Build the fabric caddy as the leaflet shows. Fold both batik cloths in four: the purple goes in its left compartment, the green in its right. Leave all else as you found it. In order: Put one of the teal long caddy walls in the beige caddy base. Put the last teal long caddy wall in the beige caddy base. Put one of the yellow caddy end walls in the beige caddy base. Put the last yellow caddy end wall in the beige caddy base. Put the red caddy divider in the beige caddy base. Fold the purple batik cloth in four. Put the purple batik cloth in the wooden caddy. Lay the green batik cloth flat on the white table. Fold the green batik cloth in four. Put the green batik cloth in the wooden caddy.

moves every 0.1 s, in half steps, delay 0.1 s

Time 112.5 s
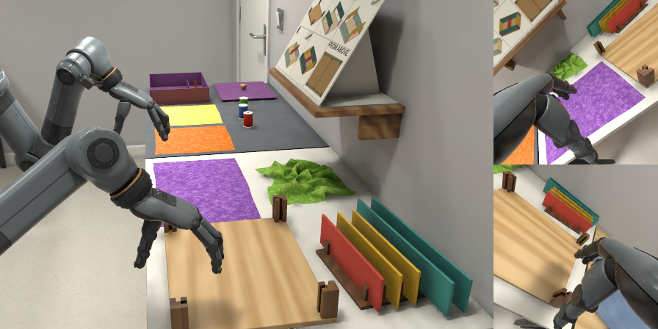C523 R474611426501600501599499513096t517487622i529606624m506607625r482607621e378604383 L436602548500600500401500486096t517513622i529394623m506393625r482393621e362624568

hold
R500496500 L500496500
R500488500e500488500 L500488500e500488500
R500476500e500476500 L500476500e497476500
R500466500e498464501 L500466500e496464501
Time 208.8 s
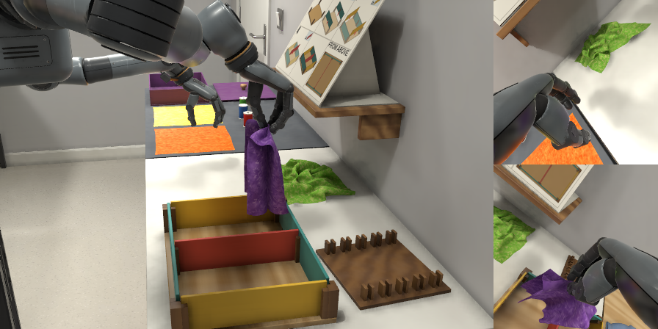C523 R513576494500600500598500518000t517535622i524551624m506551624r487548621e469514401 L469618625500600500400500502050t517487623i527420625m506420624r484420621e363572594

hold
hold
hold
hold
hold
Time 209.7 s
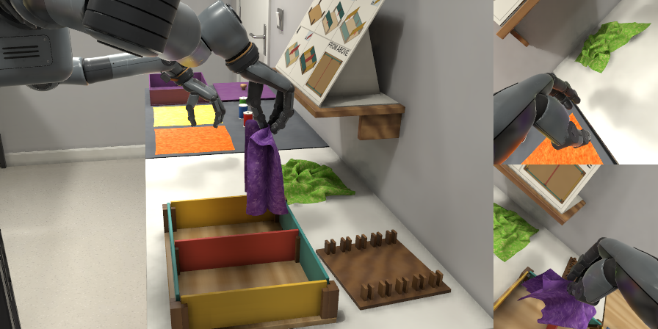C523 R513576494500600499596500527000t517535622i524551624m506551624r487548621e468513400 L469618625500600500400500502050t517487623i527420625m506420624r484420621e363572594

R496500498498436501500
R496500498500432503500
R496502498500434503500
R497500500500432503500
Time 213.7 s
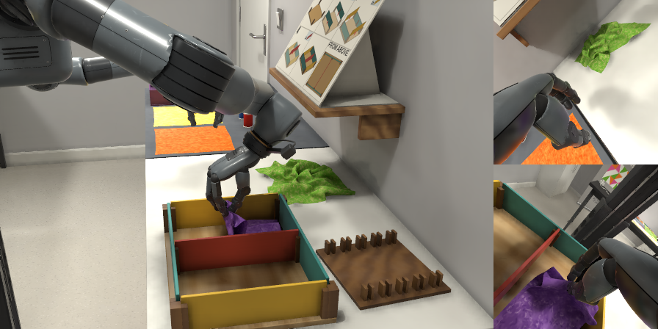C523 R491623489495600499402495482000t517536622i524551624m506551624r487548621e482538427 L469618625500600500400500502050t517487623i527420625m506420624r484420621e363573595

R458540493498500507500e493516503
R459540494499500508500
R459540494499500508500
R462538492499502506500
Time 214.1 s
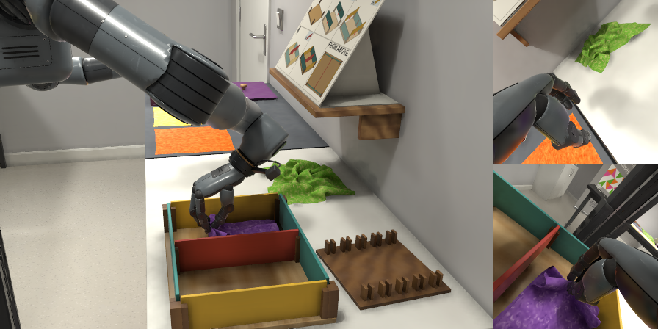C523 R482631487489599498402489482000t517536622i524551624m506551624r487548621e480542427 L469618625500600500400500502050t517487623i527420625m506420624r484420621e363572594

R469530494499500506500
R483518495
R494504499
hold
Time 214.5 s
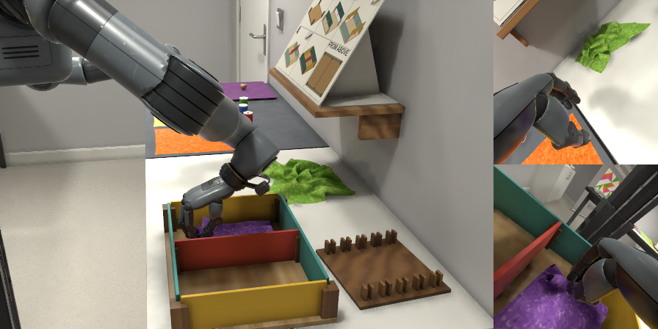C523 R476637486486599498403486482000t517536622i524551624m506551624r487548621e478546428 L469618625500600500400500502050t517487623i527420625m506420624r484420621e363572594

R500500500
hold
R500498500t501503500i500500499m500503500r500505500
Rt500496501i501510501m500511501r499510500
Rt500491502i501514501m500515501r498522502
Rt500490501i501515501r499516501
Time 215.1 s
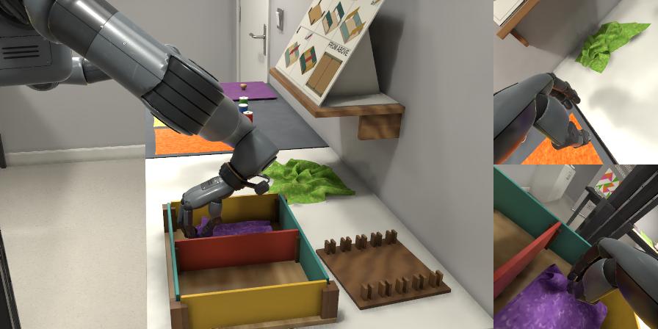C523 R476637486486599498403486482001t517536622i524553624m506554624r487552621e478545428 L469618625500600500400500502050t517487623i527420625m506420624r484420621e363572594

Rm500507500r499510499
Rm500503500
Ri500501500
hold
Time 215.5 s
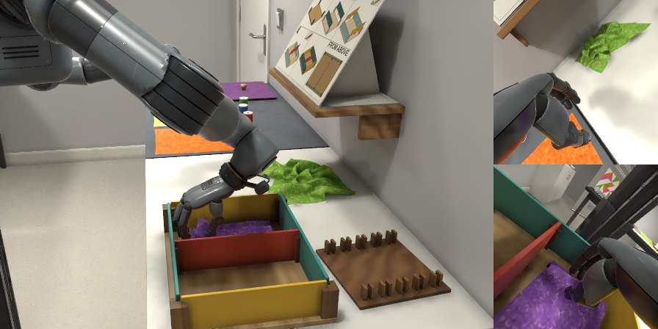C523 R476637486486599498403486482024t517526623i525568625m506567625r486568621e478545428 L469618625500600500400500502050t517487623i527420625m506420624r484420621e363572594

R502496499t500501500i500499500m500499500r500499500 Lt500496500i500503500m500503500r500503500
R504478499500500497500 L505502496t500490500i499509500m500508500r501508500
R508456501 L509502492500502500500t500487500i499512500m500512500r501512500
R510442502501502494500 L515502490500504500500t500497500i500502499m500501500r501506500
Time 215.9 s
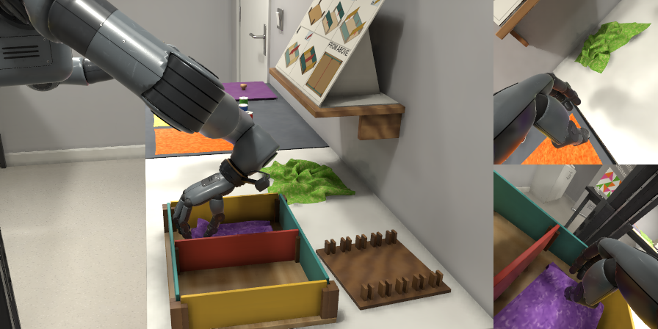C523 R477633486487599498403487482023t517527623i525567625m506566625r486567621e478544427 L469618624500600500400500502039t517481623i526425625m506425625r485425621e363572594

R510436502501504492500 L520504487500504500500t501488498i500506498m500503499r500505500
R511430501501506489500 L523506484500504500500t500499500i500504500m500504500r500503500
R513426503501512489500 L525506483500506500500t500498500i500503500m500505500
R514434512501524489500e501456473 L529506479500506500500t499501501i500502501m500504501
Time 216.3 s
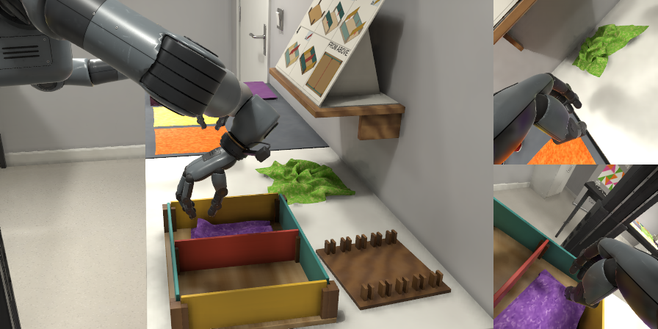C523 R480619487494600499401494486023t517527623i525567625m506566625r486567621e479537421 L474619622500600500400500506025t517473623i525432624m506431624r486432621e366573595

R520448522500536490500e502462480 L534506478500506500500t500491498i500504499m500502499
R525472534499550496500 L535508477500506500500t500500501i500501500m500501500
R529492546499560498500 L537508476500508500500t501496499i500503499m500502499
R529504549500562500500 L538508474502508499500t500504501i500499501m500500501
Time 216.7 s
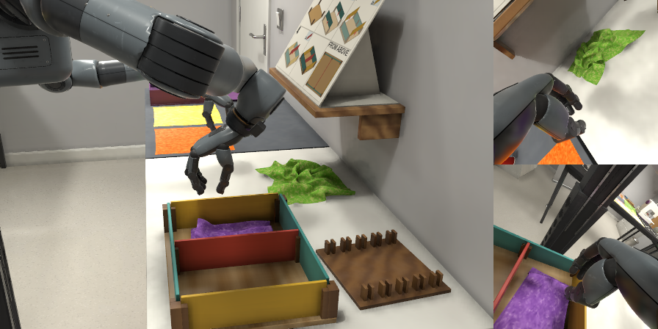C523 R484610493500600500401500516023t517527623i525567625m506566625r486567621e479529417 L481621617499600500401500510020t517470623i525435624m506434624r486433621e372573595

R529504549502562499500 L538508474502506499500
R529502549500562500500 L537508473499506498500
R531502552500562500500 L536506474499506498500
R533502553502562499500 L537508476500508500500
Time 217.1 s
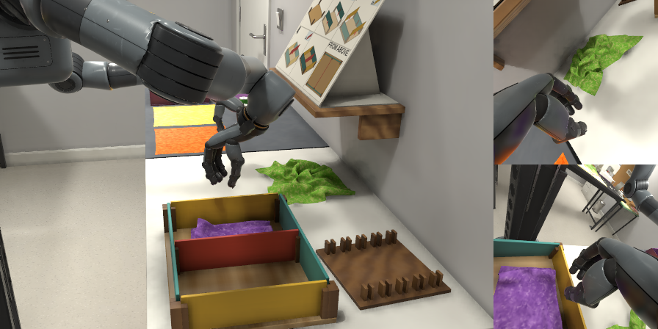C523 R491610503500600499419500559023t517527623i525567625m506566625r486567621e479532417 L489623611500600500401500515022t517473623i525434625m506434625r486433621e380574594

R532502556502564499500e500504503 L538508477500508500500
R532502556502564499500e502504506 L538508474500506500500
R532502556502562499500 L538508474500506500500
R531502555500562497500 L537508473500506500500
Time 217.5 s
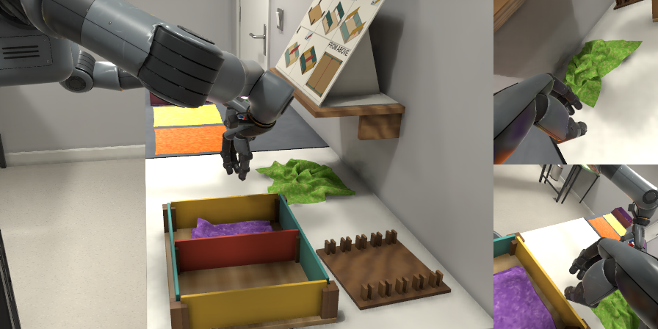C523 R498610515499600500454500589023t517527623i525567625m506566625r486567621e479533418 L497625606500600500402500520023t517473623i525434625m506434625r486433621e388573593

R532500556500564497500 L537508473502506499500
R534500558502564499500 L537508476502506499500
R534500558502564499500 L537508476500508500500
R532502556500564497500 L534508478500506500500
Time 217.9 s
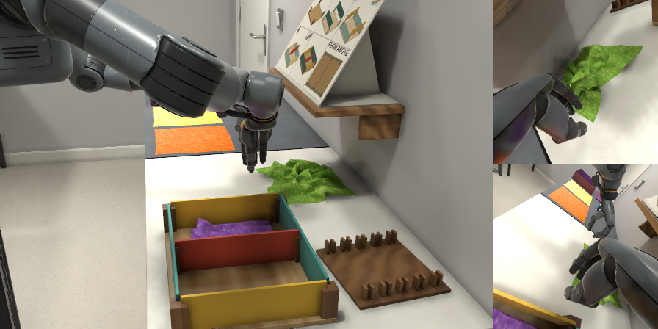C523 R506610527499600500499500600023t517527623i525567625m506566625r486567621e479537421 L505627600500600500403500525023t517473623i525434625m506434625r486433621e396572591

R534504558500564497500 L531506478500504500500
R536510561500564497500 L529506479500504500500
R537518562500562497500 L529506482
R539536564500558497500 L526506482500502497500
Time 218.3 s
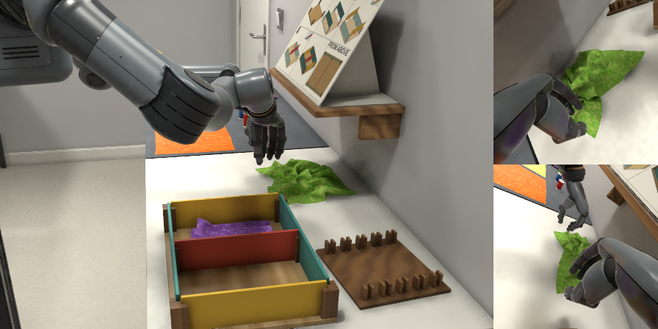C523 R513611539499600500545500590023t517527623i525567625m506566625r486567621e477549430 L512628596499600500404499529023t517473623i525434625m506434625r486433621e403570589

R539554564500550497500 L523504484502502499500
R533566561497540497500 L520504487500502500500
R530568556497532497500 L518502488
R524558542500522497500 L514504492
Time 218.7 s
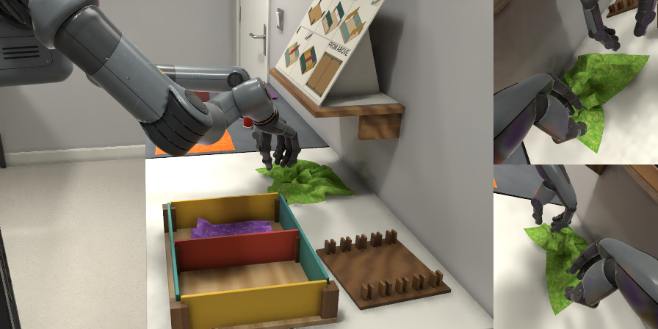C523 R521623552499600500572501569023t517527623i525567625m506566625r486567621e472561449 L517629593500600500405500530023t517473623i525434625m506434625r486433621e409569587

R515542529500514497500 L511502494500502500500
R506524513500508497500
hold
hold
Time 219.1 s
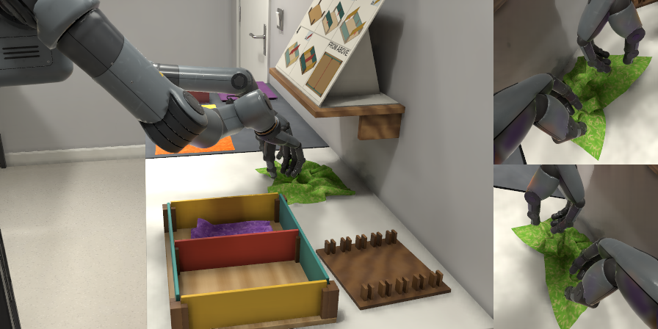C523 R524630558500600500578500562023t517527623i525567625m506566625r486567621e469565460 L519630592500600500405500531023t517473623i525434625m506434625r486433621e411567586

hold
R505516483 L495514504
R506530467 L492530509
R509538457e499504473 L488538510
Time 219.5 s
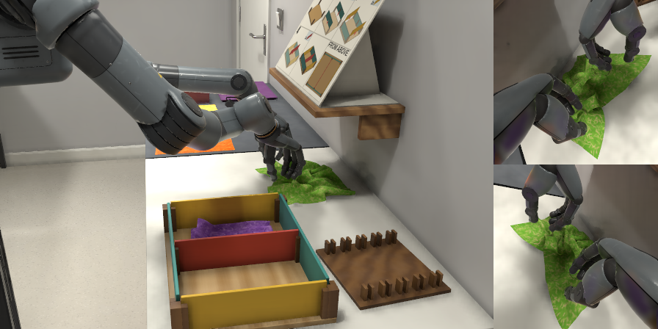C523 R525632555500600500578500562023t517527623i525567625m506566625r486567621e469565460 L518632592500600500405500531023t517473623i525434625m506434625r486433621e411568586

R507538458500500500500 L488538510
R506536467 L489534509
R502528483 L494528505
R501524494 L498526504
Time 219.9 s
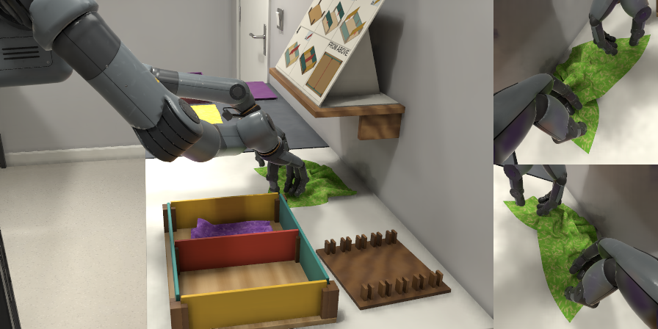C523 R526640547500600500578500562023t517527623i525567625m506566625r486567621e468566455 L516639594500600500405500531023t517473623i525434625m506434625r486433621e411568585

R500522500 L500522503
R500514500 L500512500
Rm500501500
hold
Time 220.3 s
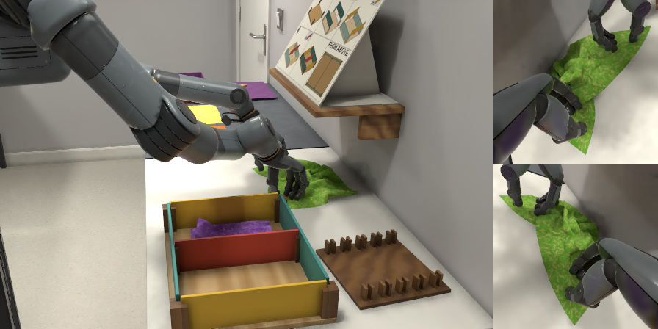C523 R526642547501600501578499562022t517527623i525566625m506566625r486567621e467567456 L516643594500600500405500531022t517473623i525434625m506434625r486433621e413567585

hold
R497514497m500501500 Li500499500m500499500
R489512493 L490508503
R476510489 L477508506i500498500
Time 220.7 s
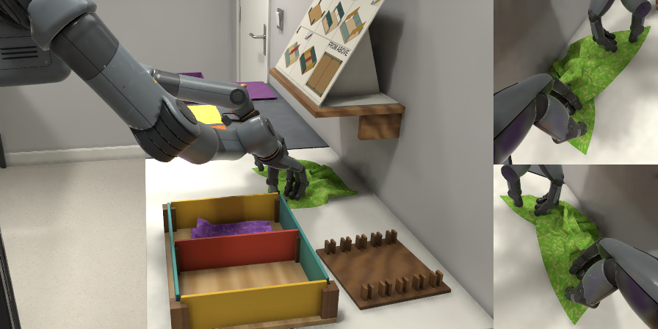C523 R526642547501600501578499562022t517528623i525566625m506567624r486567621e467567456 L516643594501600500405501531022t517473623i525434625m506434625r486433621e412568584

R461510483 L458508508
R448508477t500498501 L443510512
R443508477 L437510515
R444508478t500497501 L436510516
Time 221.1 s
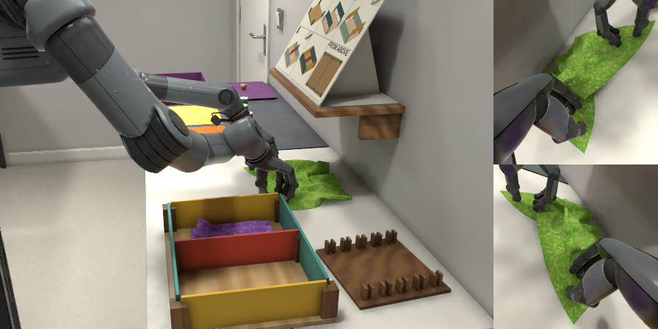C523 R517642544501600501578499562022t517529623i525567625m506567624r486567621e464569450 L507643596501600500405501531023t517472623i525432625m506433625r486433621e404571587

R446508477e478508464 L437510515i500501499m500500499
R446508477e478506464 L439510516
R447508476t500496501 L439510516t500502501i500501500
R446508477 L437510517i500499501r500502500
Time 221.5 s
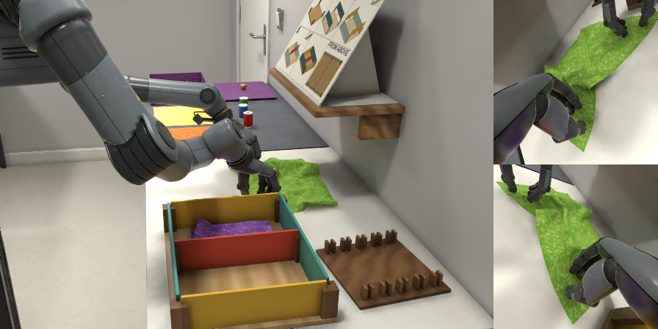C523 R506642540501600501578499562022t517529624i525567625m506567624r486567621e459571442 L495643599501600500405501531020t517470623i525433624m506433624r486433621e390575589

R446506477t500495501 L439510516t500499500i500501500r500504500
R447506479 L440510515498498501500t500495498i500504499m500502500r500505500
R450506479 L441510516t500496499i500503499
R451506478 L443510518t500499500i500501500
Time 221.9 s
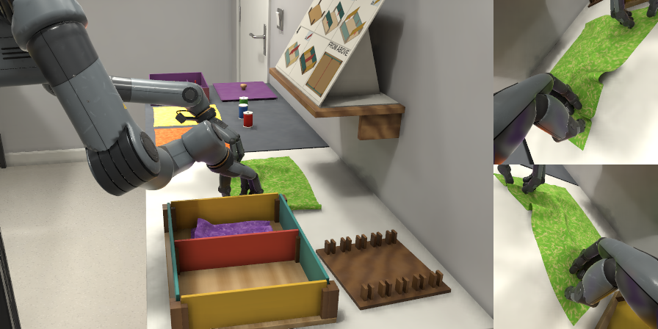C523 R495642535500600500578500562023t517527624i525567625m506567624r486567621e453573436 L483643602501600500405501530015t517466622i525435624m506434624r486437621e378576590

R451506478e476502473 L443508518t500502501m500500501
R450506479t500497500e476500473 L441508516t500503501
R451506478e473502473 L443510518t500504501e452496498
R450504476500502500500e472502474 L441510519r500501500
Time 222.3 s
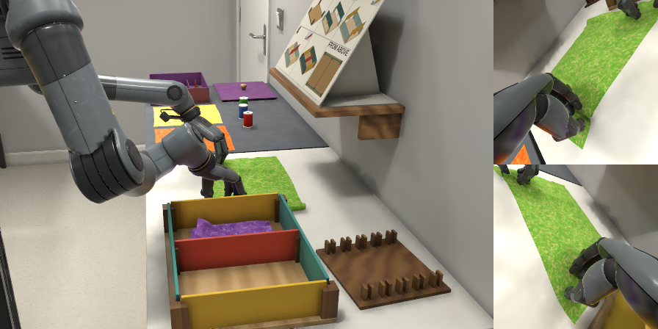C523 R485642531500600500578500562023t517527624i525567625m506567624r486567621e448573430 L471642605501600500405501530015t517466622i525434624m506435624r486438621e368575591

R450504476 L439510520i500501500
R451504478i500499500 L441510519t499503501i500501500
R458504480 L447510517
R463504483 L454512516t500503501i500501500
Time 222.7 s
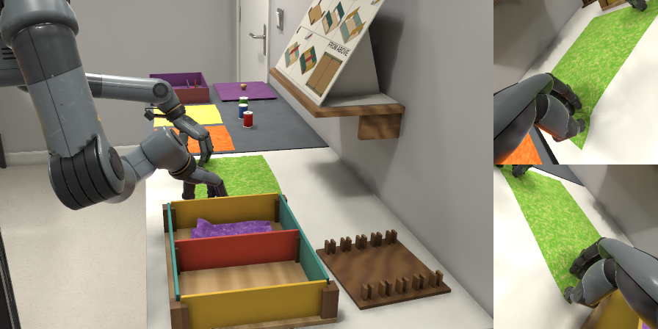C523 R475642526500600501579499562024t518527624i525567625m506567624r486567621e442574424 L460642608501600500405501530017t517467623i525433624m506435624r486439621e358573591

R478504489 L470512511t500503501
hold
hold
Rt499499500
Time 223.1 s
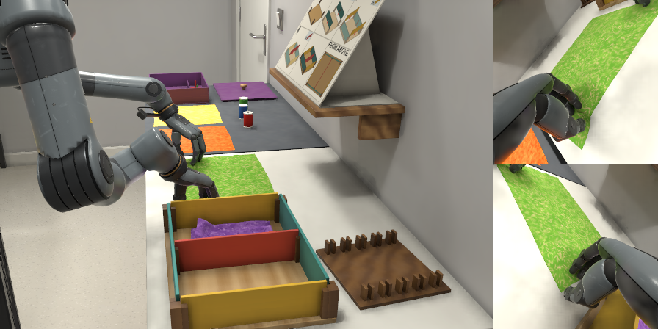C523 R471643524501600501579499562025t517526624i525567625m506567624r486567621e439573422 L456642609501600500405501530017t517467623i525433624m506435624r486439621e353572592

R500500500t499495500i500503499m500503500r500503500 L494508502
R500478500t499489500i501510499m500508500r499509500 L494486502t499507501i500497500m500496500r500495501
R504456502500502500500t499484499i501515499m500512500r499512500 L500464503500496503500t499514501i501491500m500490500r499487501
R526454510500518500500t500491500i501511500m500510500r499510500e510502512 L527454501500482500500t500516500i501488500m500486500r499488500
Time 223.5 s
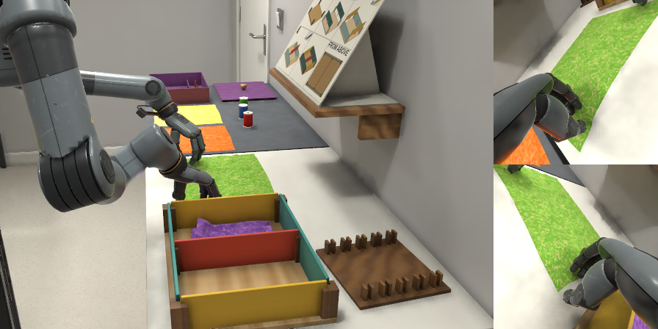C523 R471639524500600500579500562037t516519624i526573624m506572624r485573621e439573422 L455640610500600500405500530022t517471623i525432624m506433624r486437621e352571592

R549466520500534500500t501497500i500505501 L553460499500468500500t500513500i501490500r499486499
R569482532498546501500i500500501 L576476498500454500500
R577496535498552501500 L586492498501448502500
R569502532500546500500t500501500 L576500498501454502500
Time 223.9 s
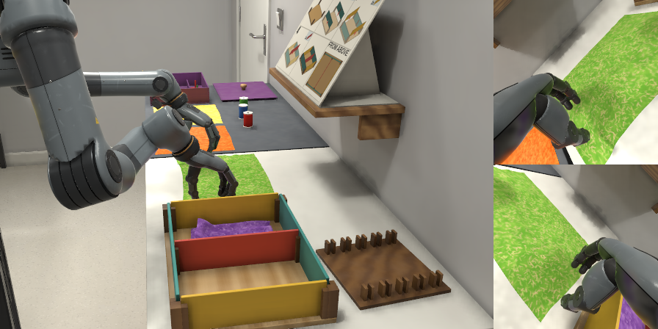C523 R482633529499600500592500539051t517513624i527580625m506580624r484580621e440576429 L467633610500600499400500504049t517486624i527420624m506420625r485421621e358575588

R553502524499536498500 L560500498502464499500e559526452
R528500513499520498500 L532500498502480499500
hold
L499500498
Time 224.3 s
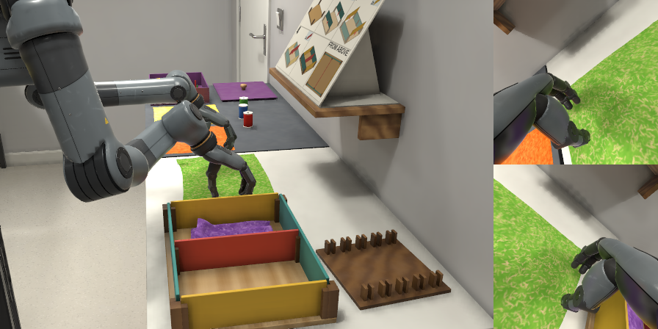C523 R491634533499600500598501518050t517514624i527580625m506580624r484580621e440580442 L478634610500600499402500482050t517486624i527420624m506420625r484420621e370580579

hold
R500504503 L500504503
R506516513 L507516515
R508530522500502500500 L513528526
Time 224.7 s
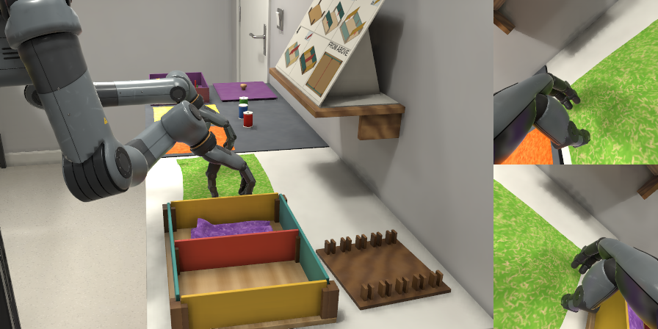C523 R491634534500600500598500518050t517514624i527580625m506580624r484580621e440580442 L477634610500600500402500483050t517486624i527420624m506420625r484420621e370581579

R508534519e509500524 L512532524
R504530515e508500517 L508532517
R502526506e505500509 L505528506
R500524500 L502524499
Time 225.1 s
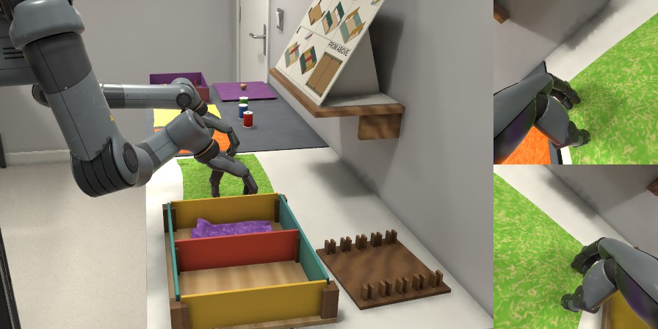C523 R493641538500600499599500517050t517514624i527580625m506580624r484580621e442580447 L480641615500600500402500483050t517486624i527420624m506420625r484420621e374580581

R499514498
R499510498500500500500 L496508498500502500500
hold
hold
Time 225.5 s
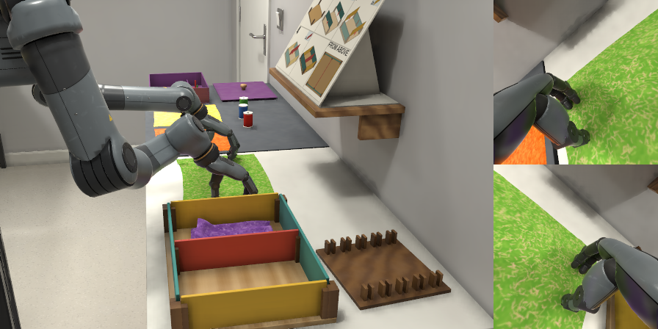C523 R493642538501600500599499517050t517514623i527580625m506580624r484580621e442580448 L480642614501600500401501483049t516486624i527420624m506420624r484420621e375580581

R499510498t500502500i500498500m500498500r500498500 L500510500t500497500i500502500m500502500r500502500
R499512498t500508500i499492500m500493500r501492500 Lt500491500i499508500m500507500r501508500
Rt500512500i499488500m500488500r501488500 Lt500487500i499512500m500512500r501512500
Ri499488500m500488500r501488500 Li499512500m500511500r501512500
Rt501511500i499492500m500489500r501490500 Lt501489500i499510500m500510500r501510500
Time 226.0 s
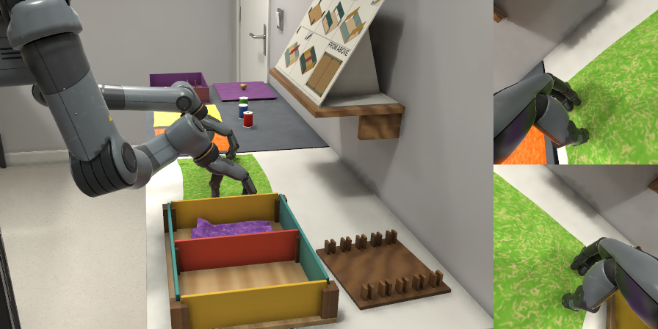C523 R493642538501600501599499517040t516517624i526574625m506574624r485573621e442580448 L480642614500600500401500483038t516482624i526427625m506427624r485427621e375580581

Rt501511500i499494500m500495500r500496500 Lt501494500i500505500m500505500r500504500
Rt501504499i500496499m500499500r500495500 Li500503500m500504500r500503500
Rt502517495i499489497m500495498r501494500 L501512502t501495500
Rt503527491i499483495m500491497r501493500 Lt501495499i500502500m500501500r500503500
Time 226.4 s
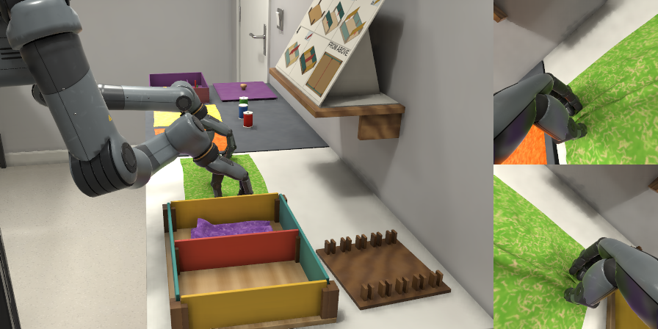C523 R492642538500600501599500517023t516525624i525565625m506564624r486564621e442580448 L480642614500600500401500483022t516475624i525436625m506436624r486436621e375580581

Rt503526491 Lt502483496i499509498m500504499r501506500
Rt502514495r500497500 Lt503475492i499513496m500507498
Rt501508498i500495499m500498500r500497500 Lt502482495i499510497m500505498r500504500
Rt501503500i500497500m500499501r500497500 Lt500495499i500504499m500502500r500503500
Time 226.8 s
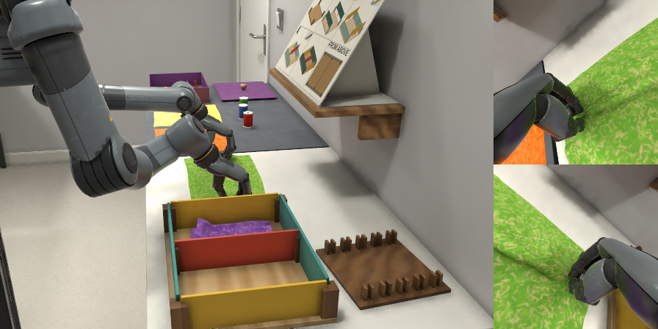C523 R493643538500600500599500517000t517540620i524554622m506557622r487557621e442580448 L480643614500600500401500483003t518461621i524444623m506441623r486441621e375580581

Rt500500501i500498500r500497500 Lt500500501i500501500r500503500
Rt500498501i500499500m500499501r500497500 Lt500503501i500500501m500500501
Rt500497502i500499501r500497500 Lt499504501r500503500
Rt500497501i500500501
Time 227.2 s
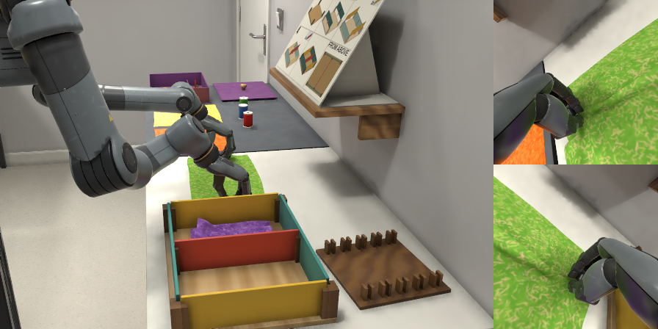C523 R493643538501600500599499517000t517539621i524554623m506556623r487554621e442580448 L480643614501600500401501483000t518460621i524444623m506442623r487445621e375580581

Rt501502500i500498500m500499500 Lt500498500i500501500m500501500
Rt501504499i500497499m500498500r500498500 Lt500496499i500502499m500502500
R499508498 L498506501t500495499
R499506498t501504499 L498504501i500502500r500501500
